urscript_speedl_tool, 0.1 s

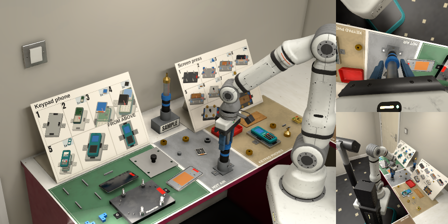R 243 1101 1509, 1 100 0, -58 0 -82, 47. Base. Camera 1223, 2 54 84, 100 -3 0

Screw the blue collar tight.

speedl(in_tool([0.000, 0.000, 0.000, 0.00, 0.00, -0.03]), a=5)
rq_move(146)
set_base([0.000, 0.000, 0.00])
